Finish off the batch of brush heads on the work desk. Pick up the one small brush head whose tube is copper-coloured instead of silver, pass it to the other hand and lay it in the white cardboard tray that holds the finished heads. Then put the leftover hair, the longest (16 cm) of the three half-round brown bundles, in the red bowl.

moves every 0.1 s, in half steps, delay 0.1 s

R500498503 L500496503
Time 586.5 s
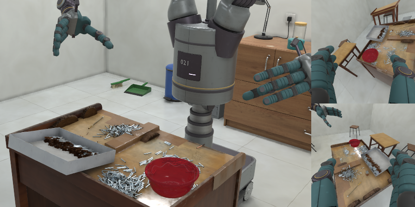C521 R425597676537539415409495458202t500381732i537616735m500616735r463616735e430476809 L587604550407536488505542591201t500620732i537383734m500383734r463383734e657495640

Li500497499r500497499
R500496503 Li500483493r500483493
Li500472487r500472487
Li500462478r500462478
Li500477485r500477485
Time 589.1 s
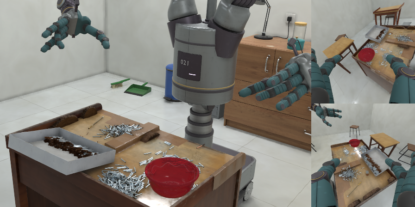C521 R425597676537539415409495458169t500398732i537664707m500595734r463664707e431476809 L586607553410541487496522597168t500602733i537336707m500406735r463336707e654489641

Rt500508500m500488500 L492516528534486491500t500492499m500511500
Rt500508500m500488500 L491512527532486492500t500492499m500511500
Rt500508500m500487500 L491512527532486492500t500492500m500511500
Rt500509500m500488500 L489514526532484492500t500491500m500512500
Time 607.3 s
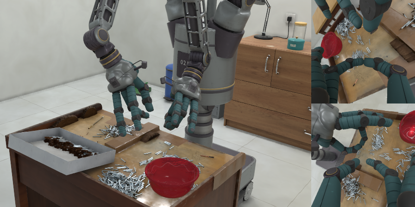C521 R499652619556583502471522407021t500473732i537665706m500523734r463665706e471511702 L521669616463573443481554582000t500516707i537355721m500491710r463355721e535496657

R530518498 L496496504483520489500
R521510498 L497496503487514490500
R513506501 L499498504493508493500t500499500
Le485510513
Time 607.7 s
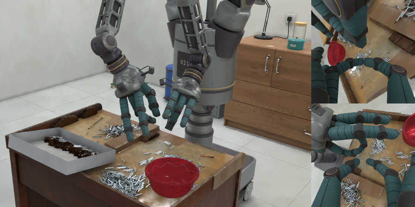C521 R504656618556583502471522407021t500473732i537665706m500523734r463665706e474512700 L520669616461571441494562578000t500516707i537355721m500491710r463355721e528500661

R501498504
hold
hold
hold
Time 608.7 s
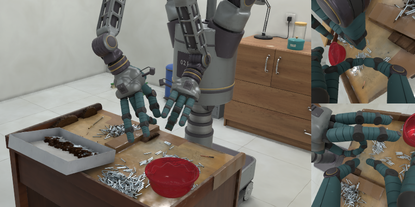C521 R504656618556583502471521407021t500473732i537665706m500523734r463665706e474511701 L520669616461571441494562578000t500516708i537355721m500491710r463355721e527500662

hold
L503496500501498501500t500500499i500498499m500501499r500498499
L508494500504494504500t500504500i500491494m500495500r500491494
L517492497509488508500t500508500i500485489m500489500r500484488
L523492494513482512500t500509501i500484488m500487501r500484487
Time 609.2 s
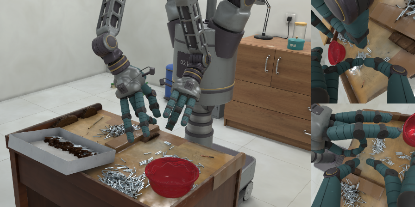C521 R504656618556583502471521407021t500473732i537665706m500523734r463665706e474511701 L522669616462571441489560579003t500519707i537348716m500487710r463347716e530498659

L531492491517478514500i500488490
L534492491521476515500i500494495
L535490489521474515500t500501500m500499500
L535488489521474515500
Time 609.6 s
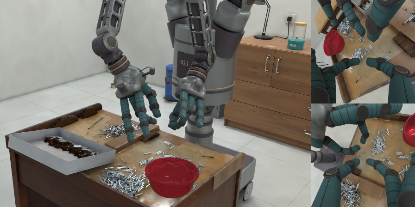C521 R504656618556583502471521407021t500473732i537665706m500523734r463665706e474511701 L529668614465575444468546583019t500525708i537336706m500477711r463336707e544493651

L534488491520474517500
L537490491520472517500
L537490491520472514500
L535490489520472514500e565476479
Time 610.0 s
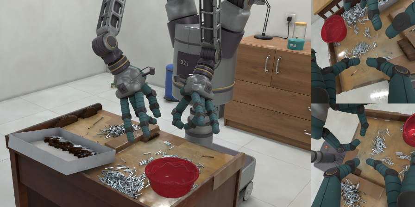C521 R504656618556583502471521407021t500473732i537665706m500523734r463665706e474511701 L536667612467579448446529579019t500525708i537336706m500477711r463336706e559487644

L532488489520472514500e565478482
L532490490519472512500
L531492491517472511500
L525494494517472511500
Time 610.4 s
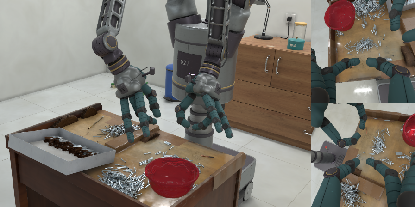C521 R504656618556583502471521407021t500473732i537665706m500523734r463665706e474511701 L544666609470583453428513568019t500525708i537336707m500477711r463336706e573482641

L518494495517470511500
L514496497519470510500
L511498497519470510500
L506500497519470510500
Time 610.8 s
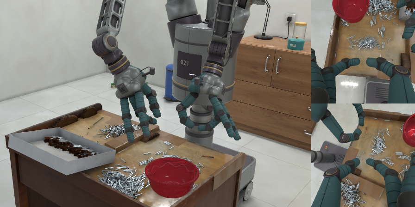C521 R504656618556583502471521407021t500473732i537665706m500523734r463665706e474511701 L547666608474587458413498550019t500525708i537336707m500477711r463336706e582479640

L506500497519470510500
L504500499517470508500
L507500498516470507500
L507500498516470507500
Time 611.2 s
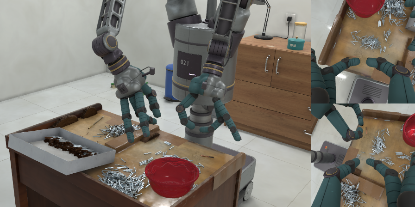C521 R504656618556583502471521407021t500473732i537665706m500523734r463665706e474511701 L548667607478591464405487527019t500525708i537336707m500477711r463336706e587478639

L508500497516468507500
L507500496516468507500
L504500499516468507500
L506500497514468505500
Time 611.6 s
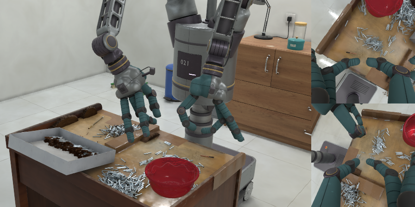C521 R504656618556583502471521407021t500473732i537665706m500523734r463665706e474511701 L550668607481594470402480501019t500525708i537336707m500477711r463336706e590478639

L507500498514468503500
L507500498514468503500
L506502497514466503500
L506502497513466501500
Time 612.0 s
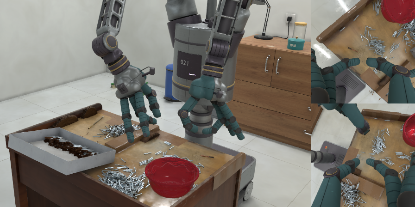C521 R504656618556583502471521407021t500473732i537665706m500523734r463665706e474511701 L552669606485596477406479474019t500525708i537336707m500477711r463336706e588477640

L507502496513466501500
L508500497513466501500
L508500497511466500500
L507500498511466500500
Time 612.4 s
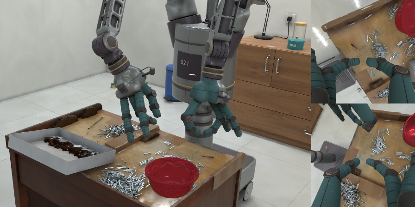C521 R504656618556583502471521407021t500473732i537665706m500523734r463665706e474511701 L553670605489598483416481448019t500525708i537336707m500477711r463336706e582477641

L504500499510466498500
L506502497510466498500
L506502497510466498500
L507502498510466496500e421518521
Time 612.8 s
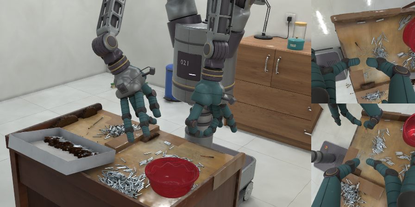C521 R504656618556583502471521407021t500473732i537665706m500523734r463665706e474511701 L554671604492599489433487427019t500525708i537336707m500477711r463336706e571478645

L507502498510466496500
L507502498508466494500
L507502498508466494500
L506502497508466494500
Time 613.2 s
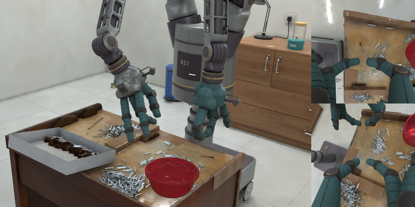C521 R504656618556583502471521407021t500473732i537665706m500523734r463665706e474511701 L556672604496600496455495411019t500525708i537336707m500477711r463336706e558481649

L507504498508466494500
L506508497507468493500
L507518498506474494500
L506528500504480496500
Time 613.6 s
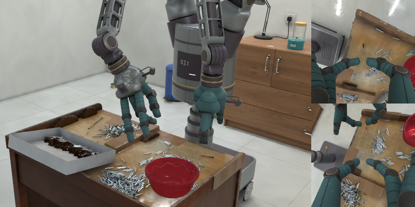C521 R504656618556583502471521407021t500473732i537665706m500523734r463665706e474511701 L557675603500600502477502403019t500525708i537336707m500477711r463336706e546488652

L504542501500488497500
L500546503499496499500
L500542503
L500534503
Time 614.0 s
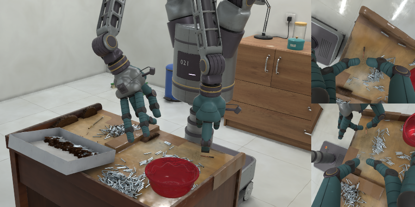C521 R504656618556583502471521407021t500473732i537665706m500523734r463665706e474511701 L558684603501600504483504402019t500525708i537336707m500477711r463336706e544497649

L501522501
L500512503
L500504503
hold
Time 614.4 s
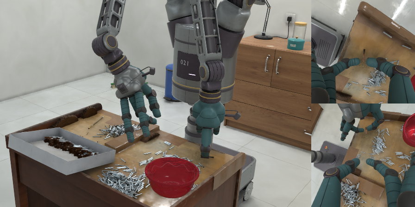C521 R504656618556583502471521407021t500473732i537665706m500523734r463665706e474511701 L558689603501600503483503402019t500525708i537336707m500477711r463336706e544500647

L500496503500498500500
hold
hold
hold
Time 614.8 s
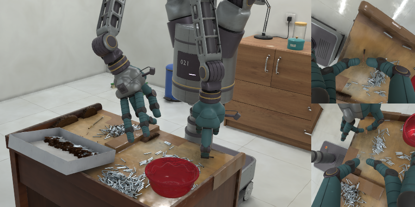C521 R504656618556583502471521407021t500473732i537665706m500523734r463665706e474511701 L558689603501600503483503401019t500525708i537336707m500477711r463336706e544501647

L497500503
L494504503
L494506503
L494504503
L496504504
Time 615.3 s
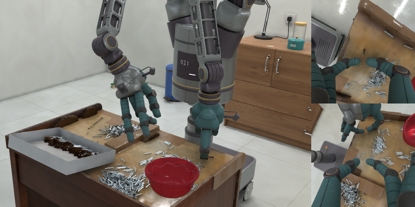C521 R504656618556583502471521407021t500473732i537665706m500523734r463665706e474511701 L557690603501600503483503401019t500525708i537336707m500477711r463336706e543502647

L494506506
L493506504
L493506504
L494504503
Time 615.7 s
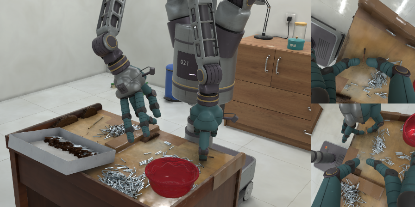C521 R504656618556583502471521407021t500473732i537665706m500523734r463665706e474511701 L556692603501600503483503401019t500525708i537336707m500477711r463336706e543504647

L494506503
L500496503
hold
hold
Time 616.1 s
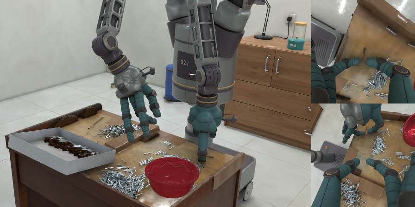C521 R504656618556583502471521407021t500473732i537665706m500523734r463665706e474511701 L555693603501600503484503401018t500524708i537336707m500478711r463336706e543504646

hold
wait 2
Lt500497501m500503500
Lt500495500m500505500
Lm500505500
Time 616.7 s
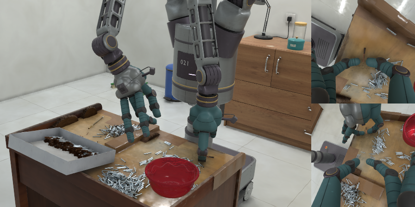C521 R504656618556583502471521407021t500473732i537665706m500523734r463665706e474511701 L555693603501600503483503401014t500523708i537336707m500480711r463336706e543504646

Lt500496500m500505500
Lt500497500m500505500
Lt500497500m500505500
Lt500496500m500505500
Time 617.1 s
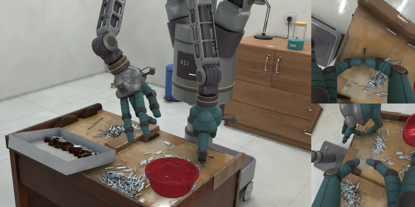C521 R504656618556583502471521407021t500473732i537665706m500523734r463665706e474511701 L555693603501600503483503401003t500518708i537336707m500486711r463336706e543504646

Lt500496500m500505500
Lt500496500m500504500
Lt500496500
Lt500500499m500502499
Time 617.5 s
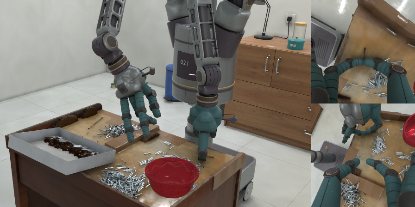C521 R504656618556583502471521407021t500473732i537665706m500523734r463665706e474511701 L555693603501600503483503401000t500515708i537336707m500490711r463336706e543504646

Lt500498498i500505504m500505497r500505504
Lt500498498i500510508m500506497r500510508
Li500510508r500510508
L499492501i500510508r500510508
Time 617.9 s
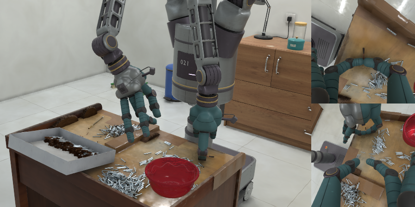C521 R504656618556583502471521407021t500473732i537665706m500523734r463665706e474511701 L555693603501600503483503401000t500515708i537344713m500491711r463344713e543504646

L499490501i500510507r500510507
L500484500i500510507r500510507
L501480501i500511507r500511507
L500476503i500511507r500511507
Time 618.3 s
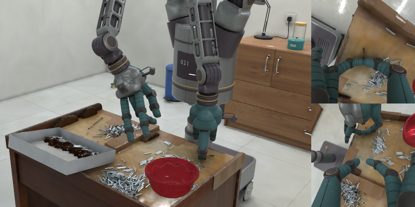C521 R504656618556583502471522407021t500473732i537665706m500523734r463665706e474511701 L555690603501600503483503401000t500515708i537355721m500491711r463355721e543502647

L500476503i500511506r500511506
L500476503i500510505r500510505
L500480503
L500488503
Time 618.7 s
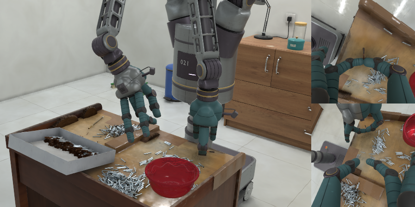C521 R504656618556583502471522407021t500473732i537665706m500523734r463665706e474511701 L555686603501600503483503401000t500515708i537367728m500491711r463367728e542499649

L500494503i500501501r500501501
hold
hold
L499492501499504501500
L497484503499510501500
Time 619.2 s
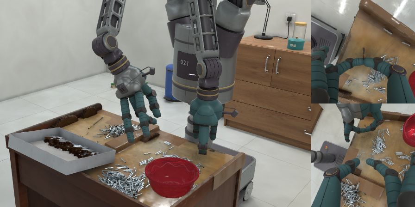C521 R504656618556583502471521407021t500473732i537665706m500523734r463665706e474511701 L555686603501600503482503402000t500515708i537368729m500491711r463368729e543498649

L496476501496518501500
L494468503494524503500
L492460503493528504500
L492456503492532506500
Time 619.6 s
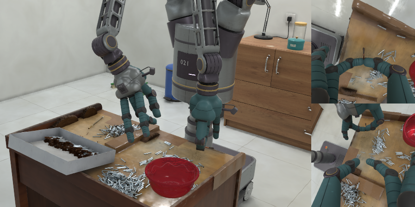C521 R504656618556583502471522407021t500473732i537665706m500523734r463665706e474511701 L554680603499600499466498406000t500515708i537368729m500491711r463368729e548490649

L492458503492534506500
L492462503492534506500
L490470504492534503500
L490478507492534503500
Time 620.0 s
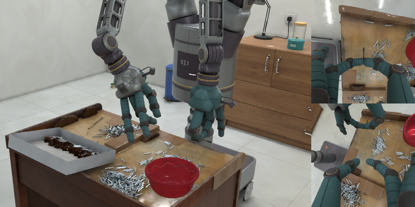C521 R504656618556583502471522407021t500473732i537665706m500523734r463665706e474511701 L552673603495600492443491418000t500515708i537368729m500491711r463368729e559481648

L490486510492534503500
L493490507490534502500
L492492509490534502500
L490490507490534504500
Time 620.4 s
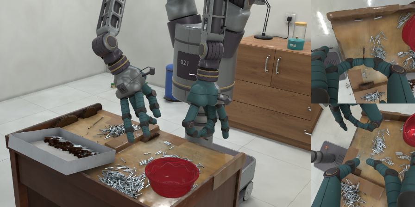C521 R504656618556583502471522407021t500473732i537665706m500523734r463665706e474511701 L550671604492599486424485437000t500515708i537368729m500491711r463368729e569478645

L492490509489534503500
L493492507487534502500
L490492510489534500500
L492492509489532500500
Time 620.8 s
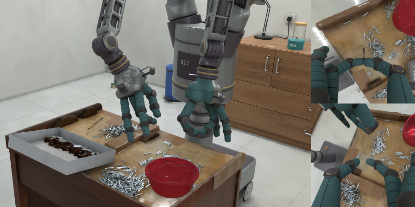C521 R504656618556583502471521407021t500473732i537665706m500523734r463665706e474511701 L548670605487597480409480464000t500515708i537368729m500491711r463368729e580477642

L492492509489532500500
L492492509489534500500
L492492509487534499500
L492492509486532497500e501508496
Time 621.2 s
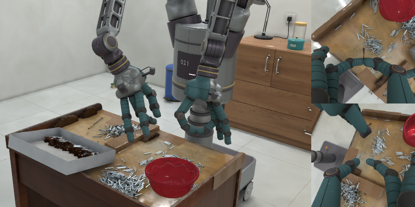C521 R504656618556583502471522407021t500473732i537665706m500523734r463665706e474511701 L546669606483595474403479490000t500515708i537368729m500491711r463368729e585478640

L490492510486532497500
L490492507484532496500
L492492509484532496500
L492492509486532495500
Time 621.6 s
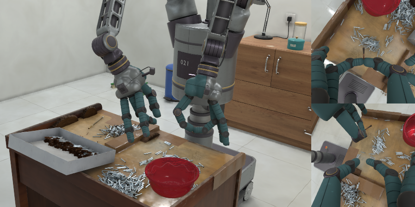C521 R504656618556583502471522407021t500473732i537665706m500523734r463665706e474511701 L544668607479593468402482513000t500515708i537368729m500491711r463368729e585478640

L492492509486532495500
L490492507484530493500
L492494509483530492500
L492494509483530492500
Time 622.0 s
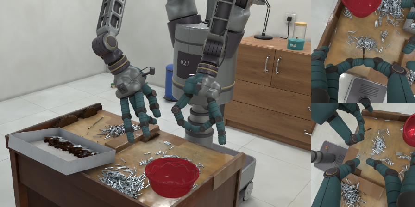C521 R504656618556583502471522407021t500473732i537665706m500523734r463665706e474511701 L542667608476590463408490537000t500515708i537368729m500491711r463368729e582479640

L492494509483530492500
L493492507483530492500
L493492507481530490500
L490494507481530490500e455514506
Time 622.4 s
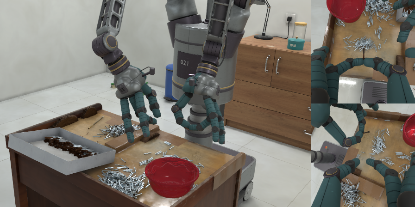C521 R504656618556583502471522407021t500473732i537665706m500523734r463665706e474511701 L540666609472586457421504561000t500515708i537368729m500491711r463368729e577480641

L487496510481528490500
L483496512481528490500
L480498512481528488500
L476500510480528486500
